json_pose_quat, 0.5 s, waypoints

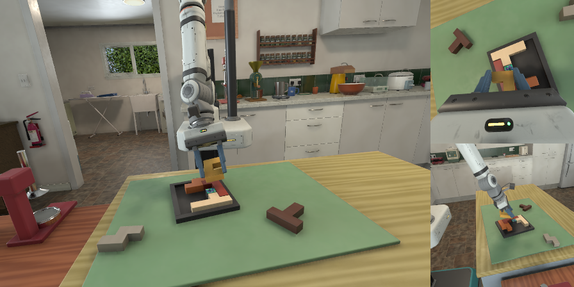R 560 33 81, 48 16 -86, 2 -98 -18, 48. Camera 1074 40 312, -96 1 -29, 2 100 -5
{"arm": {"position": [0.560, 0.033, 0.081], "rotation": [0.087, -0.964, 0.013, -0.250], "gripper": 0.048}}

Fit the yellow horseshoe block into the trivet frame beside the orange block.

{"arm": {"position": [0.563, -0.029, 0.078], "rotation": [0.069, -0.920, -0.085, -0.377], "gripper": 0.040}}
